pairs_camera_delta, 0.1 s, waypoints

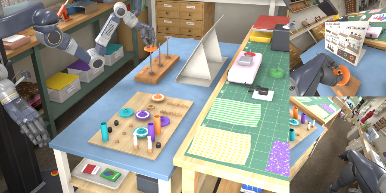R -370 130 1121, 5 87 48, 85 22 -48, 96, tips 15 -12 123, 21 106 124, 4 106 125, -13 107 122, -28 104 102. L 28 -272 1757, 24 95 21, -82 31 -48, 5, tips 17 -33 125, 15 -61 126, 7 -45 62, -10 -43 56, -22 -42 51. Base. Camera 808, -5 -87 -48

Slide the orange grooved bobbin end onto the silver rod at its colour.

R: position x=+0 y=+0 z=+0 rotation rx=+0.0 ry=+0.0 rz=-0.1 | L: position x=+1 y=+0 z=-1 rotation rx=-0.4 ry=+0.0 rz=-0.2 grip=-5 thumb thumb_x=+1 thumb_y=-14 thumb_z=-4 index index_x=+3 index_y=+15 index_z=-5 middle middle_x=+0 middle_y=+1 middle_z=+1 ring ring_x=+0 ring_y=+0 ring_z=+0 little little_x=+0 little_y=+0 little_z=+0 | base forward=+0 left=-1 turn_left=+0.0
